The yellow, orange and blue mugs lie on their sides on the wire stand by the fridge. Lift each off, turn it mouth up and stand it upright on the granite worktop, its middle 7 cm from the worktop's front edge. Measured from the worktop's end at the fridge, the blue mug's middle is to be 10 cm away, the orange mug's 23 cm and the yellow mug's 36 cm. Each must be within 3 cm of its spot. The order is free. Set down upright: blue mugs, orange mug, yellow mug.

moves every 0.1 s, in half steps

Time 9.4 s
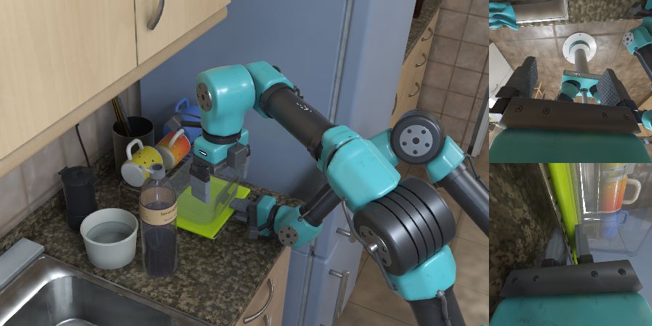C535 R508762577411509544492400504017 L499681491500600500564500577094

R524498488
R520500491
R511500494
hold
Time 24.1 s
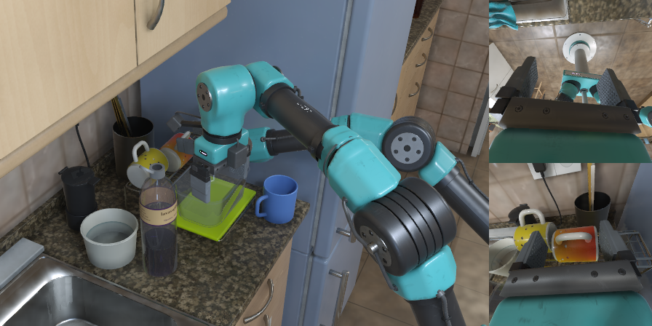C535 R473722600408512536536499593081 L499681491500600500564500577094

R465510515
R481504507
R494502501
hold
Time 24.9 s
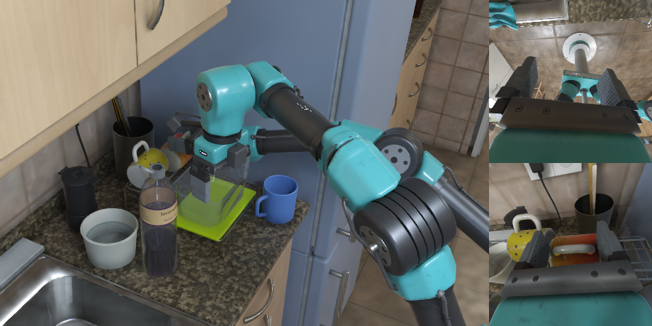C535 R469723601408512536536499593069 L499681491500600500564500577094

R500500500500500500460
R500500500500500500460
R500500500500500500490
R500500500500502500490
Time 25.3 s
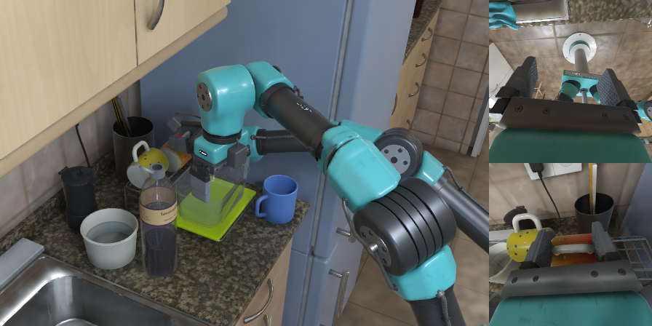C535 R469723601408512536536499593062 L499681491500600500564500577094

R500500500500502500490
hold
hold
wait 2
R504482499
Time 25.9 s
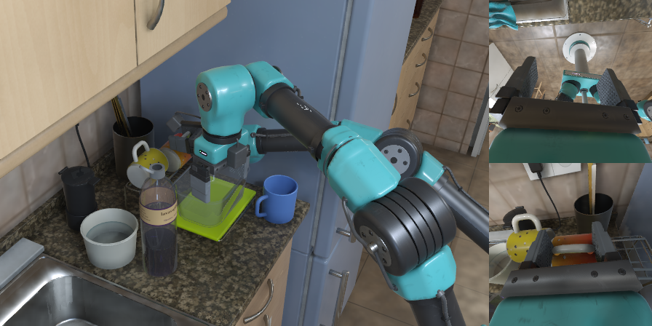C535 R469723601408512537537499593061 L499681491500600500564500577094

R511462496
R522440487506498499500
R534434477511498496500
R551436459516496490500
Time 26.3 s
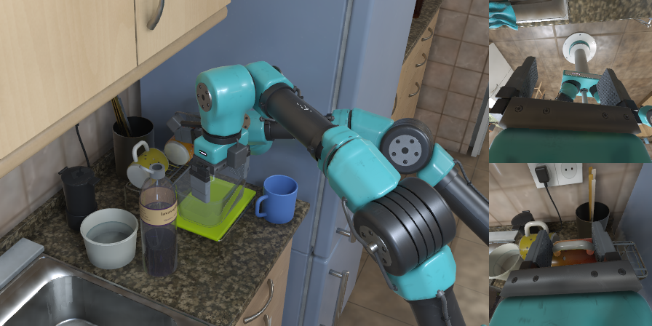C535 R473713598408512537536494593061 L499681491500600500564500577094

R565446443521494485500
R576464425530494478500
R582484416534496475500
R583496410543496472500
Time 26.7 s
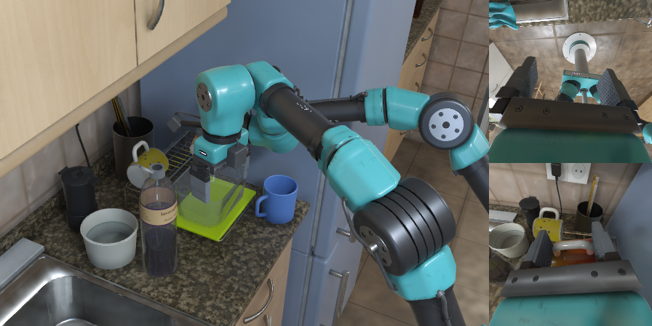C535 R489705583409518537531470590061 L499681491500600500564500577094

R581504405551496471500
R579512407557498470500
R577520409561502471500
R572540412563502469500
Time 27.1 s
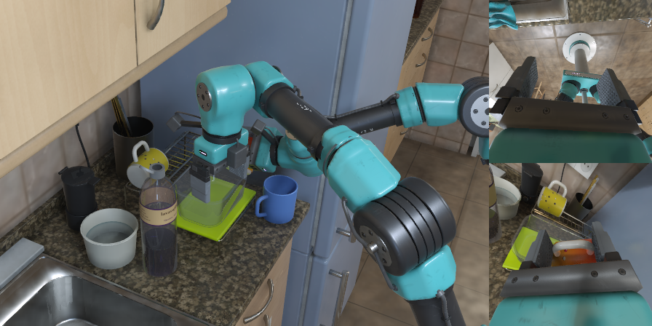C535 R507707563413520545519430569061 L499681491500600500564500577094

R561562422561504471500
R541584442555506472500
R521602459551508473500
R504614474544510478500
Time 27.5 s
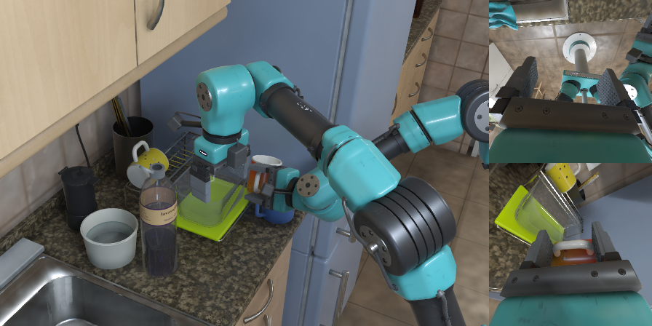C535 R517724550419517556504406534061 L499681491500600500564500577094

R497614483539510484500
R494610489532506487500
R495604491526504490500
R497588495517504493500
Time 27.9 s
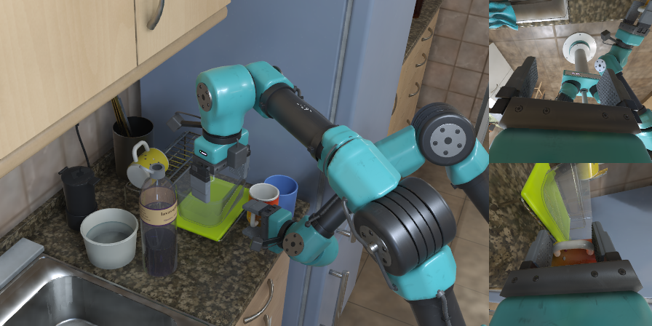C535 R516748548424510564495401510061 L499681491500600500564500577094

R498572498510502498500
R500556500
R500542500502500500500
R500520500
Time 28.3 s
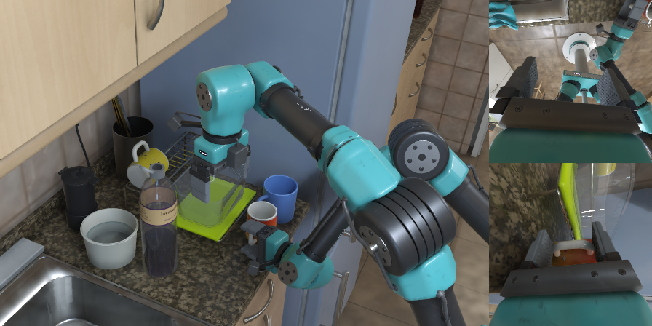C535 R516761547425508565494400505061 L499681491500600500564500577094

R500506500502500498500
hold
hold
R498500500
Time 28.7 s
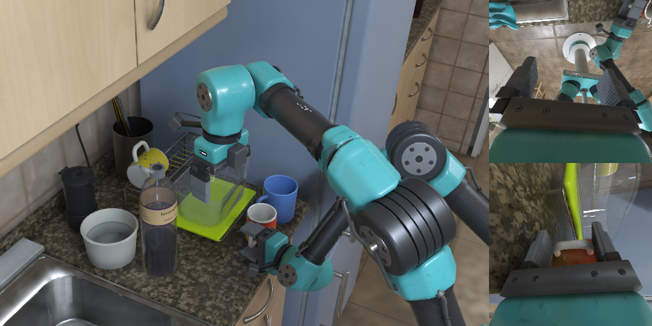C535 R516762547425508565493400505061 L499681491500600500564500577094

R496502499
R494504499
R494504499
R496506499
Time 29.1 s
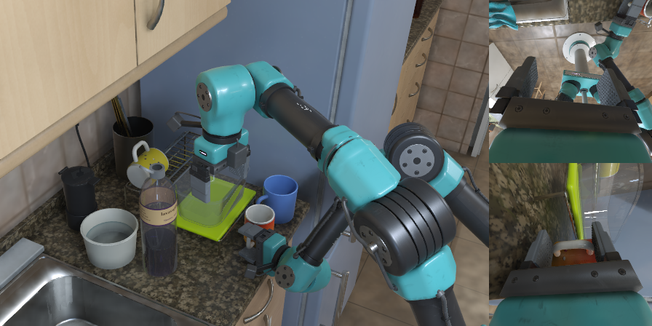C535 R514763547425508565494400505061 L499681491500600500564500577094

R498508500
R500510500
R502510500
R500500500
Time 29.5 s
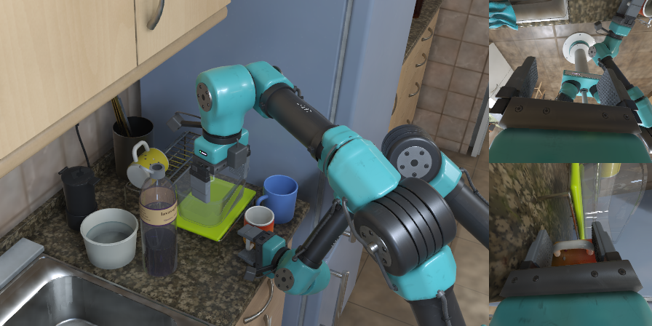C535 R514764547425507565494400504061 L499681491500600500564500577094

hold
hold
hold
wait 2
R502496500500500500512
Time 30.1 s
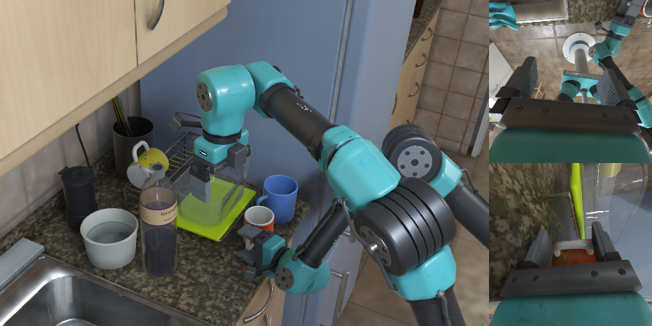C535 R514764547425508565494400505061 L499681491500600500564500577094

R502492500
R500494500
hold
hold
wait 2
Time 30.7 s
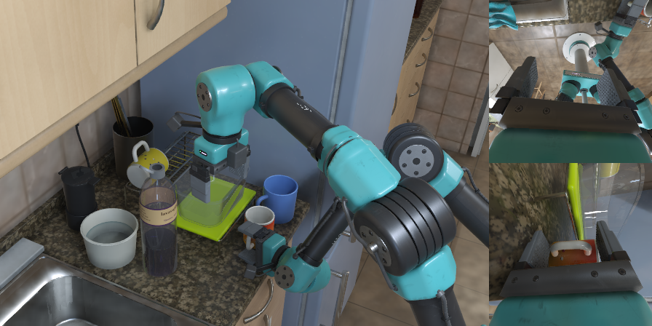C535 R514763547425508565494400505073 L499681491500600500564500577094

R507500479 L495502507497512508489
R517498458 L491506519493528517500
R530494452 L487512532488544524500
R546488463498498500500 L481516544483556530500
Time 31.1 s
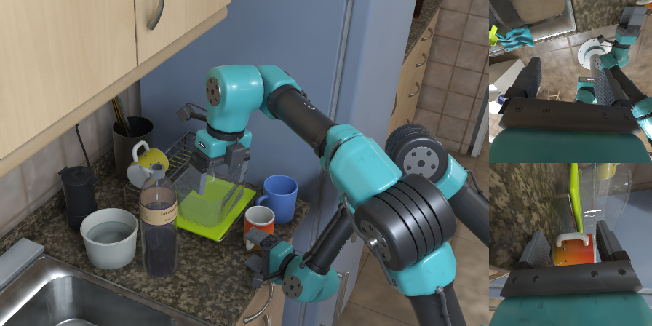C535 R519762539424508565493400505073 L496683496485599495580515558083

R565478496498500502500 L477518555481564533500
R584470533498502502500 L476520563478568535500
R595474553498502500500 L474524577474570534500
R597480555500502498500 L473526585472570534500
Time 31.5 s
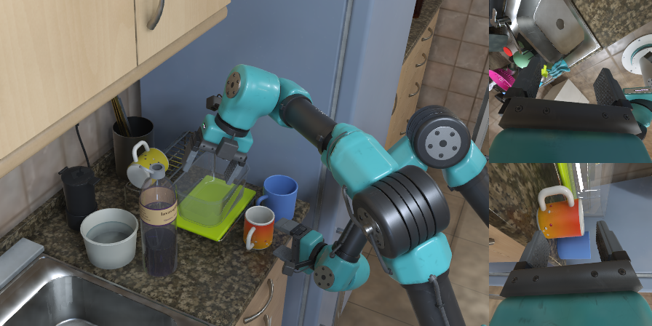C535 R538756546425509565494400506073 L491687511458590492590543507083

R597480553500504498500 L473528595473570532500
R595476551 L473526599473568532500
R597476553500504498500 L471526607471570532500
R595476553 L471524611469568532500
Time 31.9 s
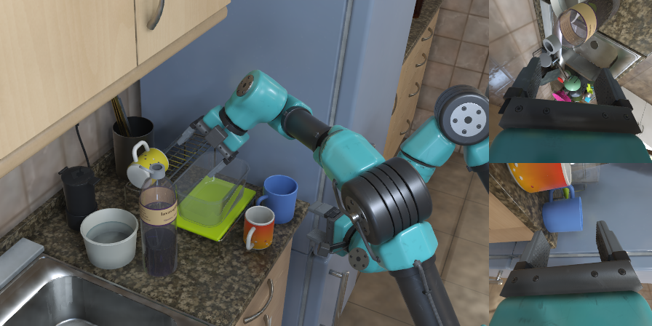C535 R559751558426510567492400506073 L485693533436577502567557452083

R595474553502504500500 L468534614469566532500
R589476550 L464546614467562529500
R571482539500504500500 L460546613469560530500
R550488528500504500500 L460542613471558530500
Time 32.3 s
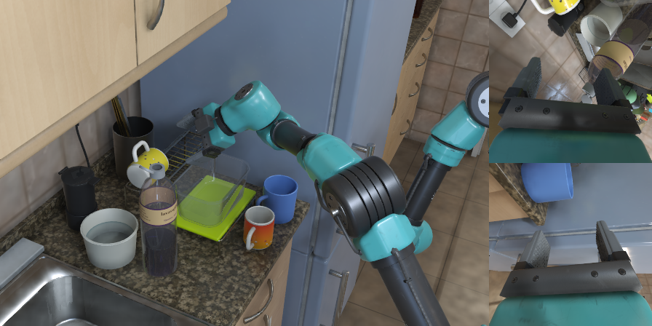C535 R577747567428510569493400506073 L477702558425564518523550417083

R524492514 L450540602469554530500
L439544592467554533500
L426544570464552537500
L423542553459552540500
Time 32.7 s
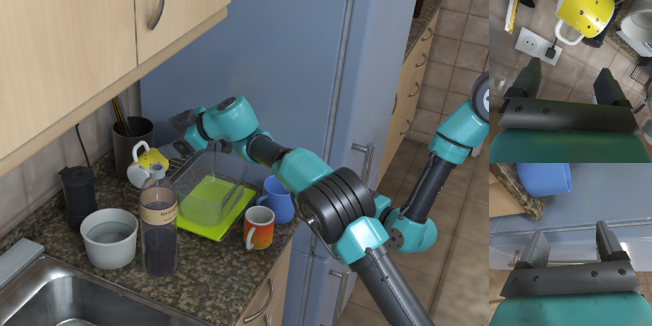C535 R579746568428509569493400506073 L464711576421551533477525406083

L438530533464544535500
L456520520471532528500
L476508508485516516500
L490504502495506505500
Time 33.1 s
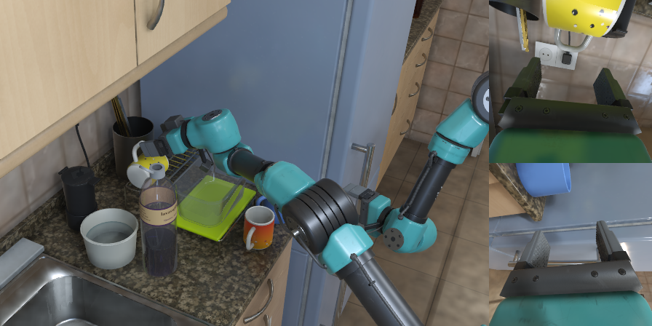C535 R579746568428509569493400506073 L456715580420545540456502410083

hold
hold
hold
hold
L489514506500496500500
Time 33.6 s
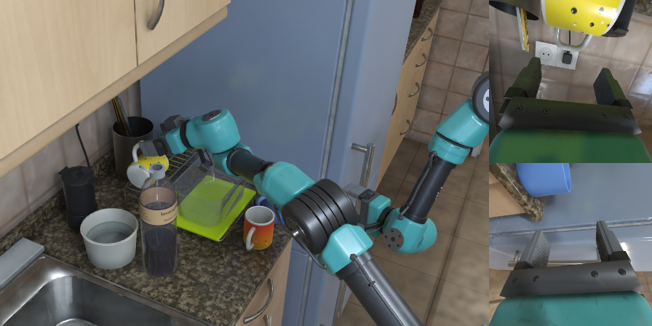C535 R579746568428509569493400506073 L456715580420544540456502410083

L477528515500494500500
L471538520500494500500
L466536521500494502500
L465534519
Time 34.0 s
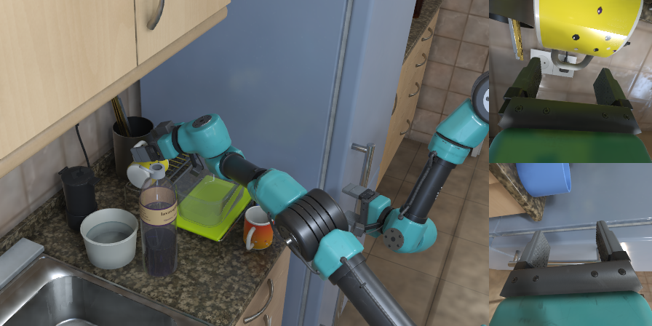C535 R579746568428509569493400506073 L449723584418544537460501408083

L469524515500496500500
L472518512500498500500
L480516511
L487508504
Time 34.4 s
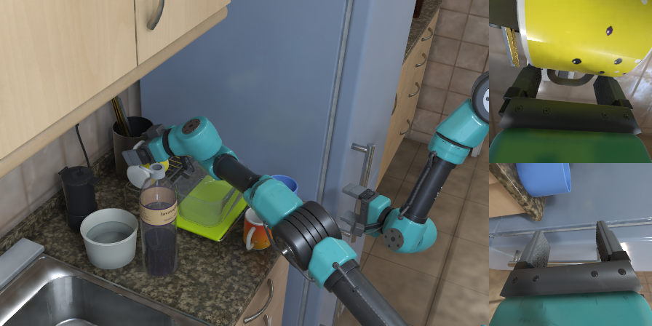C535 R579746568428509569493400506073 L444727587418545536461501408083

hold
hold
hold
L500500500500500502460
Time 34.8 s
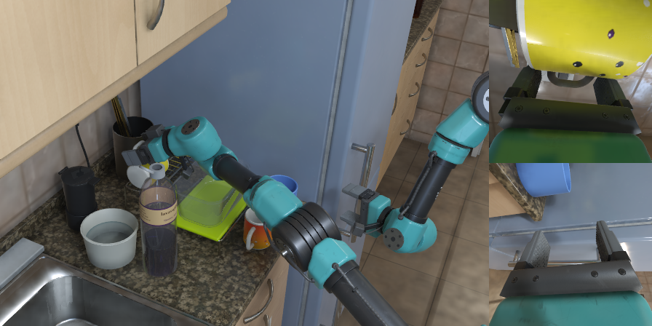C535 R579746568428509569493400506073 L444727587418544536461501408083

L500500500500500502460
L498500500500500500460
L500500500502500500460
L500500502500500500460
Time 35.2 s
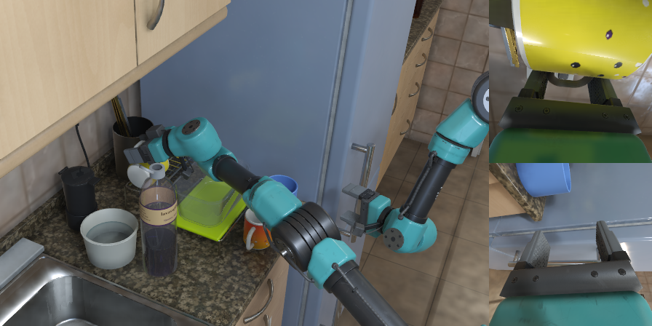C535 R579746568428509569493400506073 L444727587417543536461501408063

L500500500500500498490
L502500500500500500490
L500500500500500500490
hold
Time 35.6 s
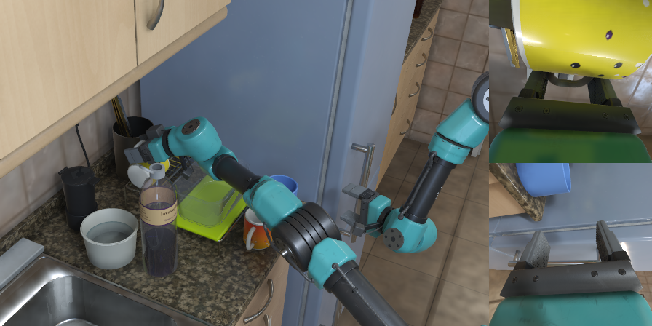C535 R579746568428509569493400506073 L444727587418544536461501408063

hold
hold
hold
L503482496502500500500
L509462493504500503500
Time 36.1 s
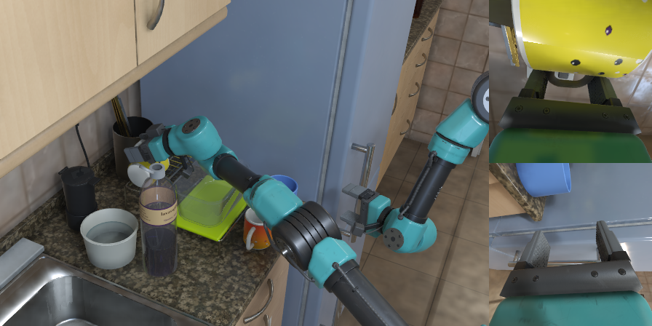C535 R579746568428509569493400506073 L444725586417543536461502408063

L527444484
L548442475
L569440462502496498500
L580452454507492495500
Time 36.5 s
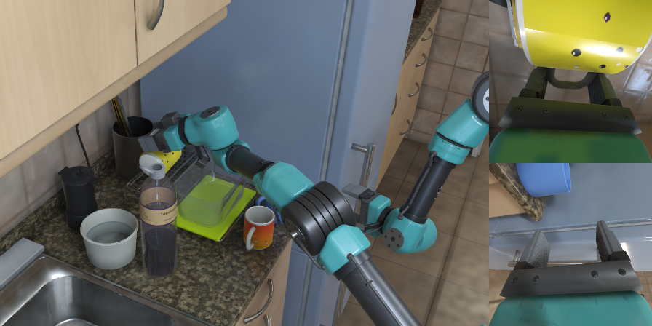C535 R579746568428509569493400506073 L456713580416542535463504407062

L587464445515488494500
L591478437521486495500
L598486432529482494500
L598490426537478494500
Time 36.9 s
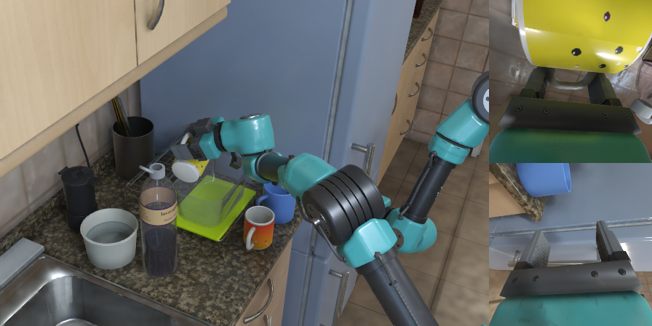C535 R579746568428509569493400506073 L476708566414539533474523406062

L593496419545476495500
L586500414551476496500
L577508409555474496500
L567516405559474497500
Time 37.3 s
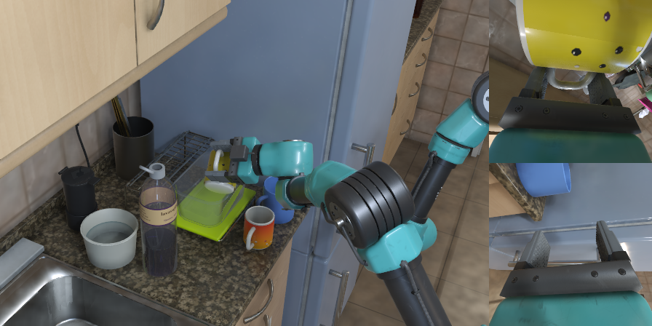C535 R579746568428509569493400506073 L494709548409528531491558419062

L558532402561474497500
L550548400563474498500
L536570410563478500500
L520588424561480501500
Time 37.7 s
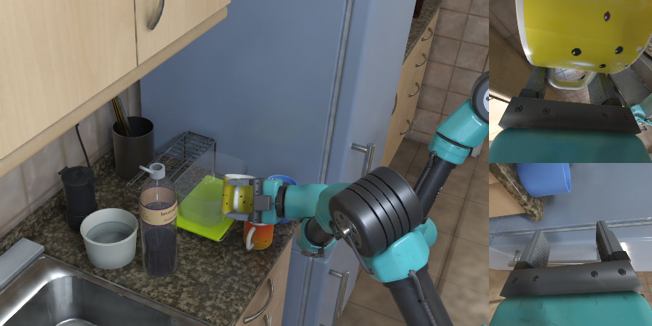C535 R579746568428509569493400506073 L505721527405515526502589454062

L505602442555482500500
L495606457550486502500
L489608466544490501500
L492606472538492500500
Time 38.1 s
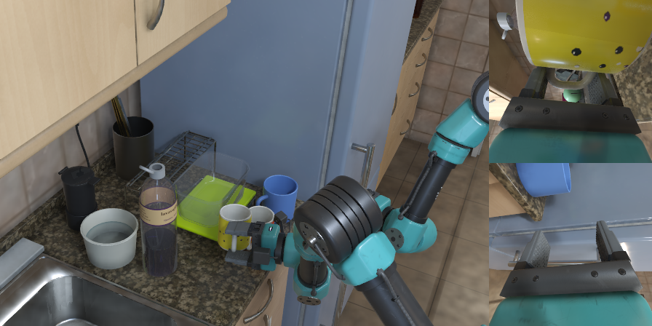C535 R579746568428509569493400506073 L504743518402506521504599488062

L495592483528494500500
L497580491518496501500
L498562498510498500500
L500548500
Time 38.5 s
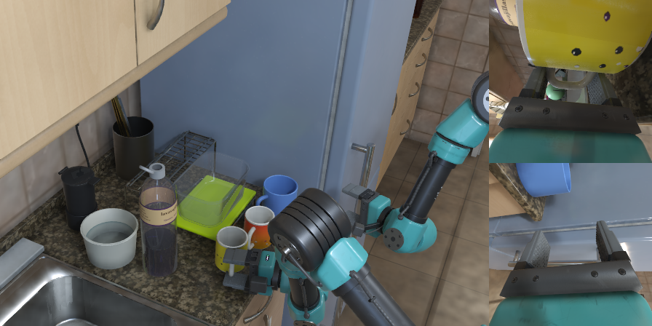C535 R579746568428509569493400506073 L503760516402504519504600501062

L500528500
hold
hold
L500498500
hold
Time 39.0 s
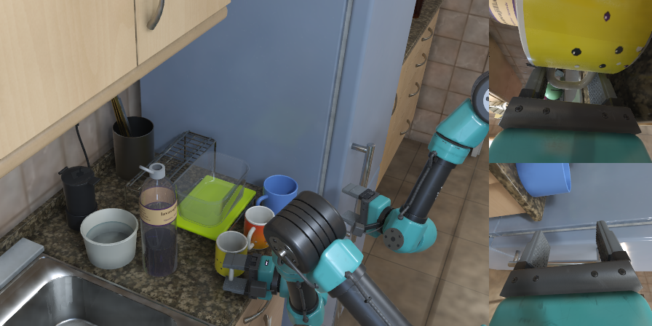C535 R579746568428509569493400506073 L503762516402504519504600500062

L500502500
L500506500
L500508500
L500508500
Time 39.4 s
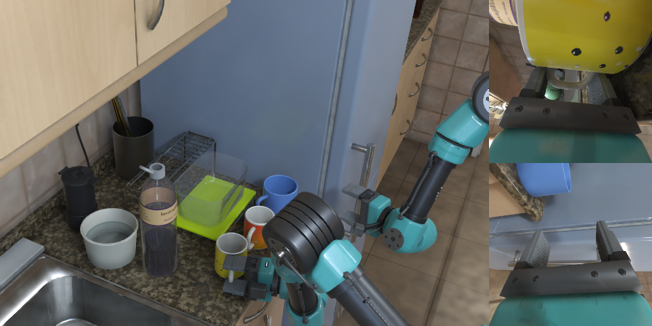C535 R579746568428509569493400506073 L503763516402504519504600500062

L500508500
L500510500
L500510500
L500500500
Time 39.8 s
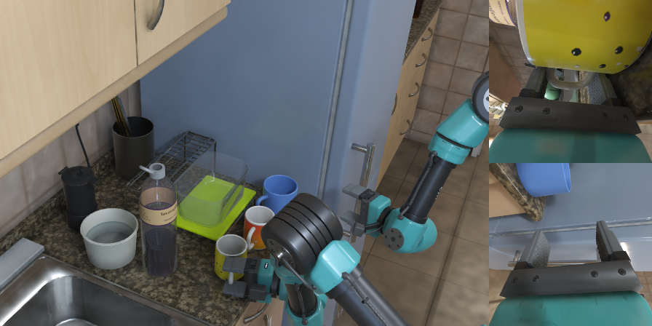C535 R579746568428509569493400506073 L503765516402505519505600500062

L500498500
hold
hold
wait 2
L500496500502500500512
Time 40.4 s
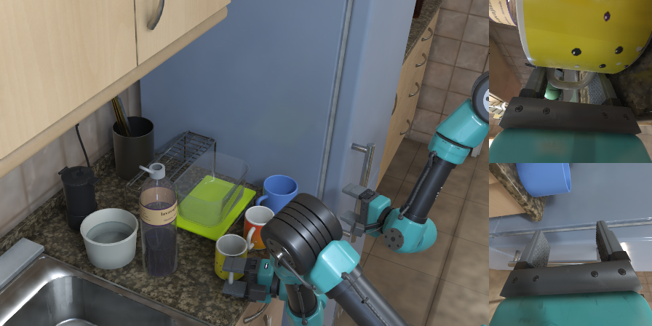C535 R579746568428509569493400506073 L503765516402504519504600500063

L500492500
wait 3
L500502500500500500500
hold
hold
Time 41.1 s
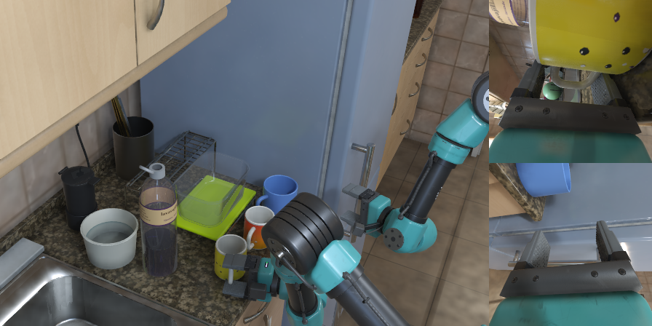C535 R579746568428509569493400506073 L503763516402504519504600501073

L517500484
L533500467
L548494453498496500500
L555486446498488500500
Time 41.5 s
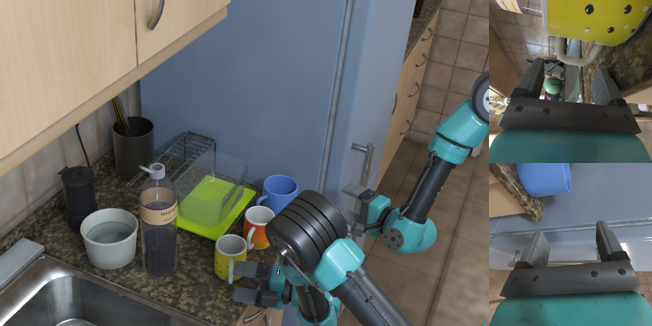C535 R579746568428509569493400506073 L511762509402504517504600500074

L560470440499472506500
L556458442498460512500
L544462454496462512500
L529476470497472508500
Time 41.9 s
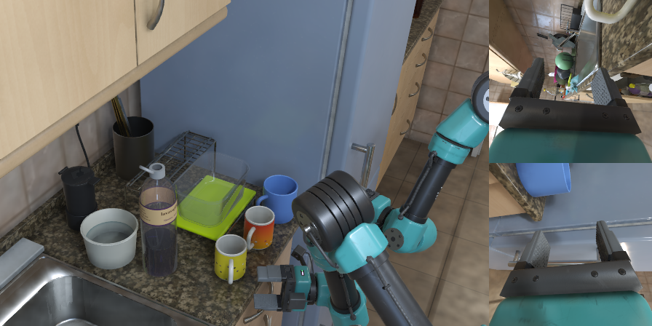C535 R579746568428509569493400506073 L521755498400497493497600499074

L514488486499484504500
L505496497500492502500
hold
L500500500
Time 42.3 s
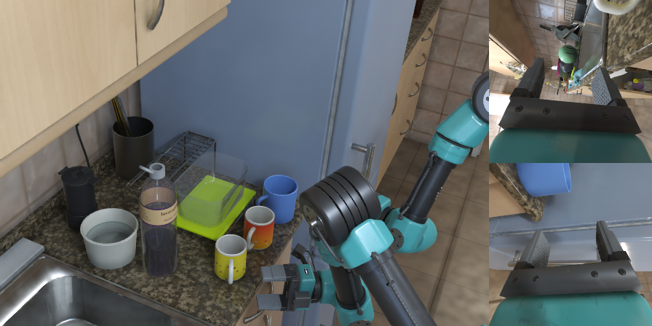C535 R579746568428509569493400506073 L523754497401496488496600498074

hold
hold
hold
hold
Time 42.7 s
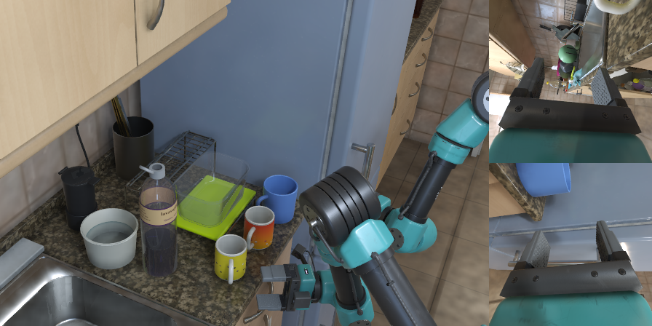C535 R579746568428509569493400506073 L523754497401496488496600498074

hold
hold
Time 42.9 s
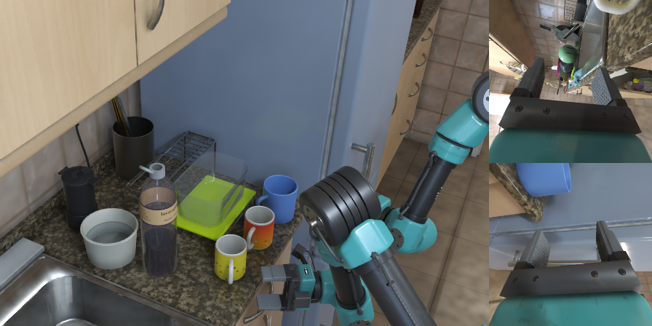C535 R579746568428509569493400506073 L523754497401496488496600498074

hold
hold
hold
hold
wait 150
done
